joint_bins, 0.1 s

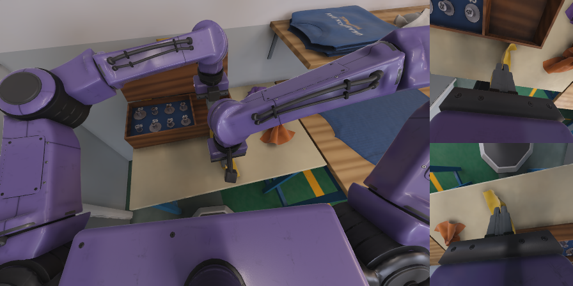R joints 140 27 62 134 -35 -74 101, 292 -56 173, 0 -1 -100, -12 99 -1, 3. L joints 108 12 87 85 -36 -113 -64, 474 -30 224, 0 0 -100, 12 -99 0, 2. Torso joints 698. Base. Head -6 60. Camera 116 -7 607, 49 -5 -87, -10 -100 0

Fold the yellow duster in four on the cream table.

126 120 128 125 125 133 130 13 127 134 127 135 125 130 127 15 128 128 128 128 128 128
